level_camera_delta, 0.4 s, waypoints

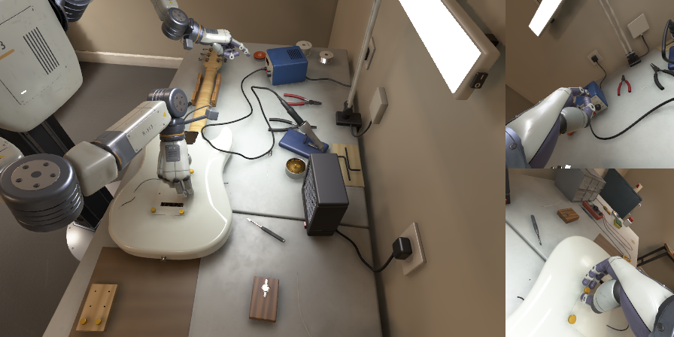R -177 635 431, 0 100 0, 9 0 -100, 15, tips 15 31 125, 25 60 125, 6 62 126, -10 42 57, -22 41 51. L -78 579 938, 36 93 9, -90 37 -22, 0, tips 33 -78 94, 29 -110 121, 5 -40 64, -10 -37 59, -22 -37 54. Base. Camera 716, 0 79 61, 100 0 0

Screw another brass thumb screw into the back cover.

R499500500500396500503t500499500i500504500m500501499r500498505l501498507 L500500500499501500500t500500500i500500500m500500500r500500500l500500500 B500500500
